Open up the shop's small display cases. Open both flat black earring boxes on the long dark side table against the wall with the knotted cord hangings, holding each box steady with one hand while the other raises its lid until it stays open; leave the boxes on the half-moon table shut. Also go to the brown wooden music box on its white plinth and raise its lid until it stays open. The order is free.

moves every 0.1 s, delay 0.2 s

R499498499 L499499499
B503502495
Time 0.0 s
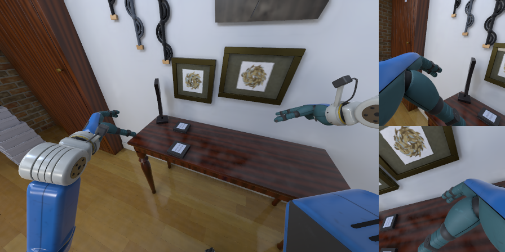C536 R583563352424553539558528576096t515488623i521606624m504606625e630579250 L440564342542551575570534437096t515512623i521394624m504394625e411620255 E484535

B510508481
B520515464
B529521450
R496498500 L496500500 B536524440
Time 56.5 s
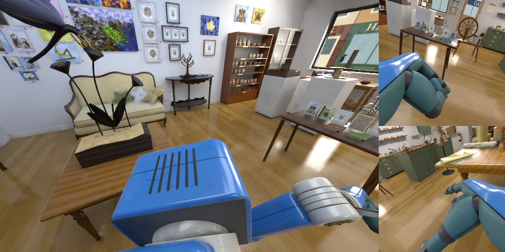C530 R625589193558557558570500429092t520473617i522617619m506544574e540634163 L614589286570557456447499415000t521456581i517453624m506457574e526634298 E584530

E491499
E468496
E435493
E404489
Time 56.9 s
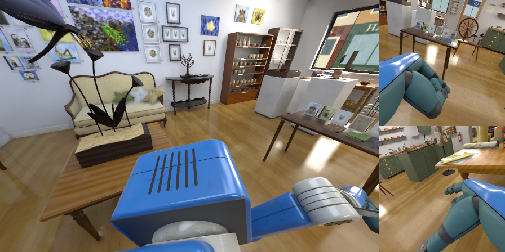C530 R626589198556557560573500432092t520473617i522617619m506544574e543634165 L612589290571557459451500413000t521456581i517453624m506457574e523634299 E582530

E384486
E381486
E397488
E429492
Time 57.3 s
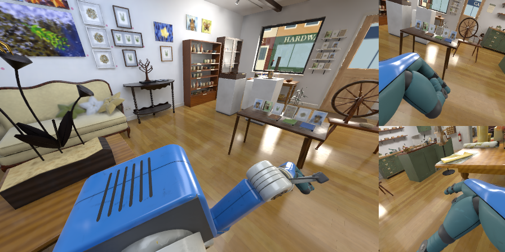C527 R626590255525557578595500470092t520473617i522617619m506544574e566635189 L574590332582557494493500400000t521456581i517453624m506457574e490635302 E556527

hold
hold
hold
hold
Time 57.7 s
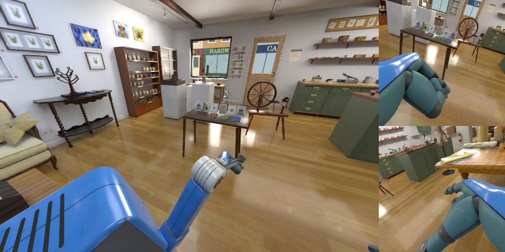C526 R616591284505557582600500494092t520473617i522617619m506544574e573636206 L546591346581557514517500401000t521456581i517453624m506457574e472636297 E542525

hold
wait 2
B502500500
B506501500
B511502499
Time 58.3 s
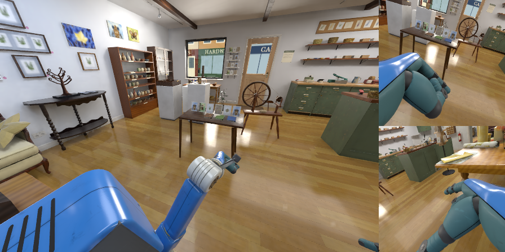C526 R615591285505557582600500494092t520473617i522617619m506544574e573636206 L546591347581557514518500402000t521456581i517453624m506457574e472636297 E542525

B517502498
B523502498
B528503498
B533504497
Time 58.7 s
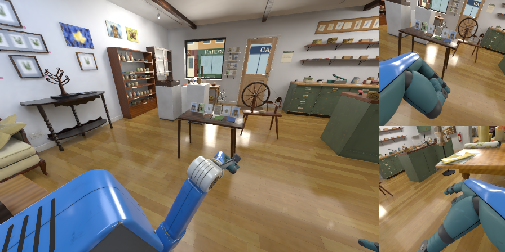C526 R615591285505557582600500494092t520473617i522617619m506544574e573636207 L546591347581557514518500402000t521456581i517453624m506457574e472636297 E542525

B538505496
B542505496
B547506495
B551506495
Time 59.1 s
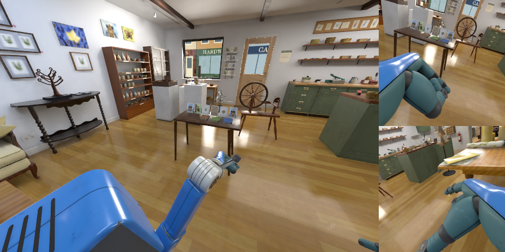C526 R615591285505557582600500494092t520473617i522617619m506544574e572636205 L546591347581557514518500402000t521456581i517453624m506457574e470636295 E542525

B556507495
B559507495
B562507494
B564507493
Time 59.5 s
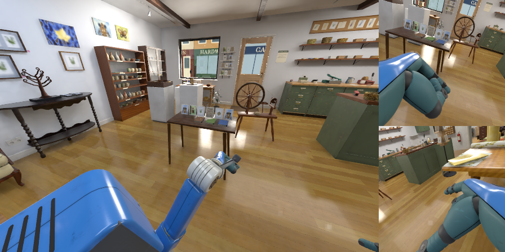C526 R615591285505557582600500494092t520473617i522617619m506544574e573636206 L546591347581557514518500402000t521456581i517453624m506457574e472636297 E542525

B568508493
B569508494
B572508493
B572508493
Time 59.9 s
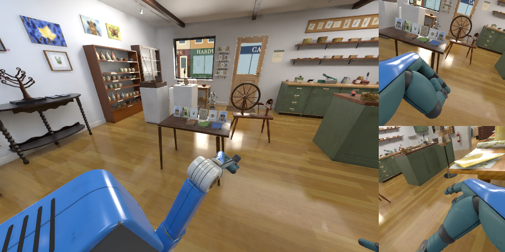C526 R615591285505557582600500494092t520473617i522617619m506544574e573636206 L546591347581557514518500402000t521456581i517453624m506457574e472636297 E542525

B572509493
B574509493
B573508493
B573508493
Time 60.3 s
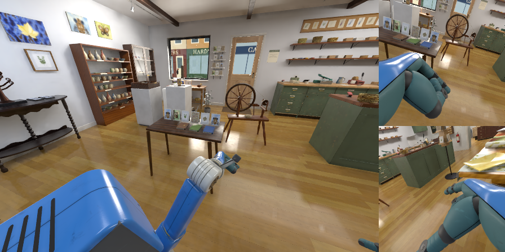C526 R615591285505557582600500494092t520473617i522617619m506544574e571636203 L546591347581557514518500402000t521456581i517453624m506457574e469636293 E542525

B572508493
B571509493
B568508494
B566508494
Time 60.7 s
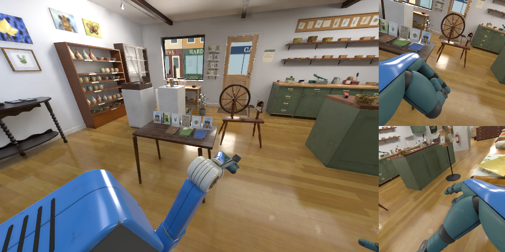C526 R615591285505557582600500494092t520473617i522617619m506544574e571636203 L546591347581557514518500402000t521456581i517453624m506457574e469635293 E542525

B565508494
B560507494
B558506494
B555506495
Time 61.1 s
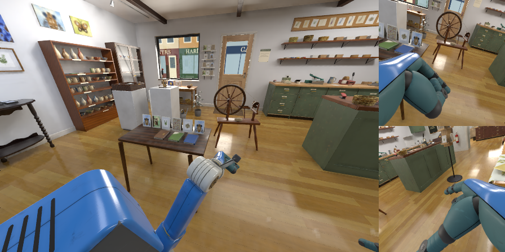C526 R615591285505557582600500494092t520473617i522617619m506544574e573636206 L546591347581557514518499402000t521456581i517453624m506457574e472635296 E542525

B550506495
B546506495
B541505496
B537504497
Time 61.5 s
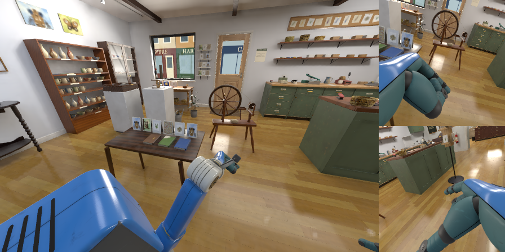C526 R615591285505557582600500494092t520473617i522617619m506544574e573636206 L546591347581557514518499402000t521456581i517453624m506457574e471635296 E542525

B531504497
B526503497
B521502498
B515502499
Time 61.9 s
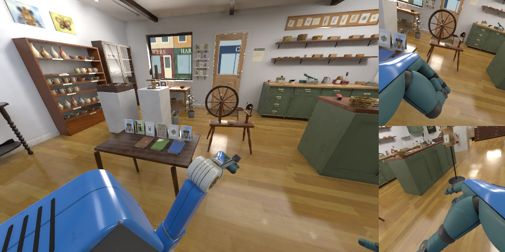C526 R615591285505557582600500494092t520473617i522617619m506544574e573636206 L546591347581557514518500402000t521456581i517453624m506457574e472635296 E542525

B509502499
hold
B503500500
B507500500
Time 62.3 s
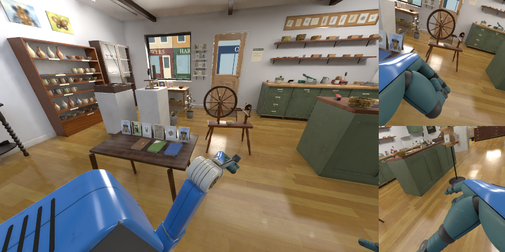C526 R615591285505557582600500494092t520473617i522617619m506544574e573636206 L546591347581557514518500402000t521456581i517453624m506457574e472635296 E542525

B512500499
B518499499
B523499499
B529500499
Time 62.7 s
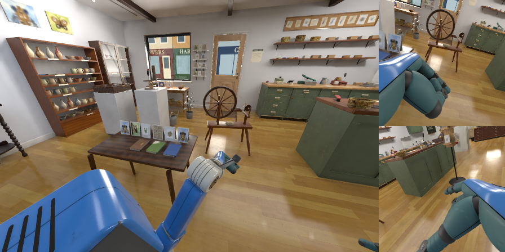C526 R615591285505557582600500494092t520473617i522617619m506544574e573636206 L546591347581557514518500402000t521456581i517453624m506457574e472636297 E542525

B533500498
B538500498
B542499498
B547499497
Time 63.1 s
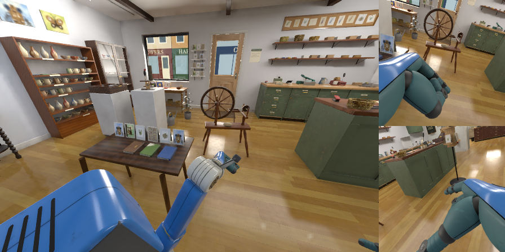C526 R615591285505557582600500494092t520473617i522617619m506544574e572636205 L546591347581557514518500402000t521456581i517453624m506457574e470636295 E542525

B551499497
B555500497
B558500497
B561499497
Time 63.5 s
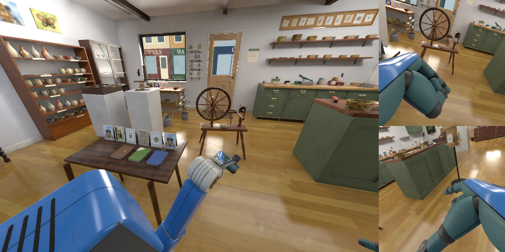C526 R615591285505557582600500494092t520473617i522617619m506544574e571636204 L546591347581557514518500402000t521456581i517453624m506457574e470636294 E542525

B564499497
B567499496
B569499496
B571499496
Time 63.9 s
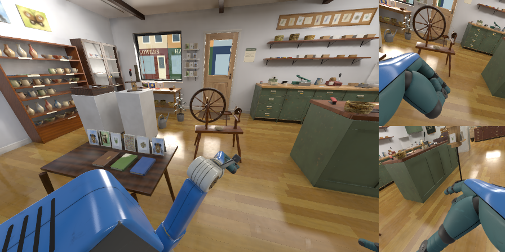C526 R615591285505557582600500494092t520473617i522617619m506544574e573636206 L546591347581557514518500402000t521456581i517453624m506457574e472636297 E542525

B572499496
B574499496
B573499496
B574499496
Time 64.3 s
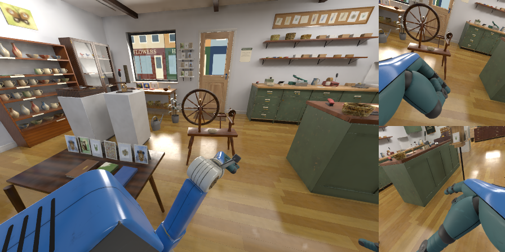C526 R615591285505557582600500494092t520473617i522617619m506544574e573636206 L546591347581557514518500402000t521456581i517453624m506457574e472636297 E542525

B575499496
B574499496
B572499496
B572500496
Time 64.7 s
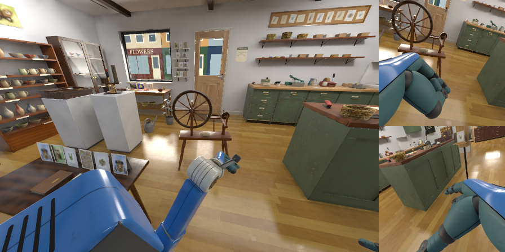C526 R615591285505557582600500494092t520473617i522617619m506544574e570636203 L546591347581557514518500402000t521456581i517453624m506457574e469635293 E542525

B571500496
B568499496
B565499497
B562499497
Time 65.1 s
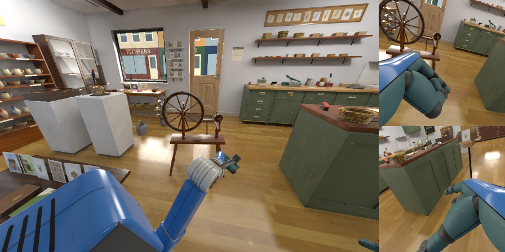C526 R615591285505557582600500494092t520473617i522617619m506544574e573636206 L546591347581557514518499402000t521456581i517453624m506457574e472635296 E542525

B560499496
B555499497
B552500497
B548500497
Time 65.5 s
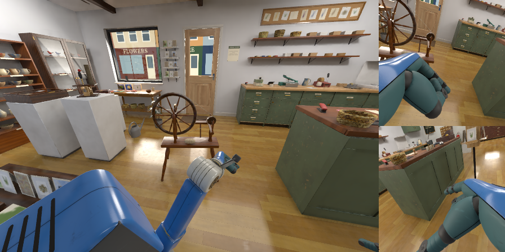C526 R615591285505557582600500494092t520473617i522617619m506544574e571636204 L546591347581557514518500402000t521456581i517453624m506457574e470635294 E542525

B544499498
B540499498
B535500498
B530500498
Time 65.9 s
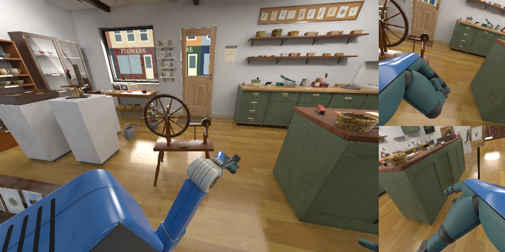C526 R615591285505557582600500494092t520473617i522617619m506544574e571636205 L546591347581557514518500402000t521456581i517453624m506457574e470635295 E542525

B525500499
B520500499
B514500499
B509500499
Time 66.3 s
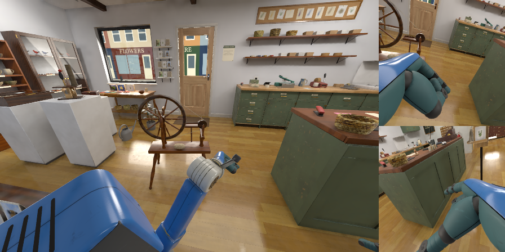C526 R615591285505557582600500494092t520473617i522617619m506544574e572636205 L546591347581557514518500402000t521456581i517453624m506457574e471635296 E542525

B505500500
B505498502
B512494504
B522490507
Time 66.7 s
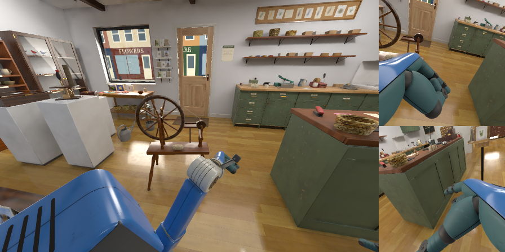C526 R615591285505557582600500494092t520473617i522617619m506544574e573636206 L546591347581557514518500402000t521456581i517453624m506457574e472636297 E542525

B532487510
B541484512
B549481515
B554479517
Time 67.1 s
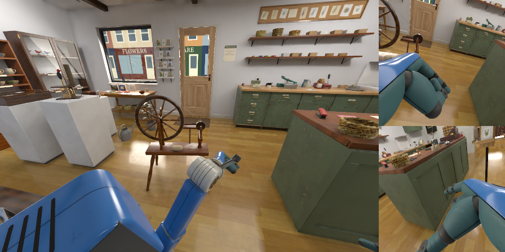C526 R616591285505557582600500494092t520473617i522617619m506544574e574636206 L546591347581557514518500402000t521456581i517453624m506457574e473636297 E542525

B559477518
B561476519
B562476519
B562476519
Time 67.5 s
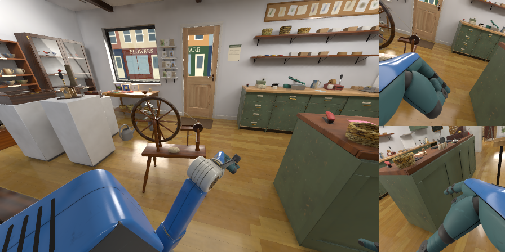C526 R615591285505557582600500494092t520473617i522617619m506544574e570636204 L546591347581557514518500402000t521456581i517453624m506457574e469636295 E542525

B560476519
B556478518
B551480515
B544483513
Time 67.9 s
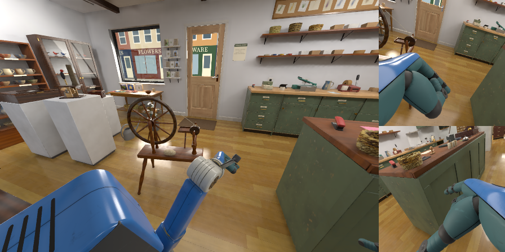C526 R615591285505557582600500494092t520473617i522617619m506544574e572636206 L546591347581557514518500402000t521456581i517453624m506457574e471636297 E542525

B536486511
B527489509
B518492506
B508496503
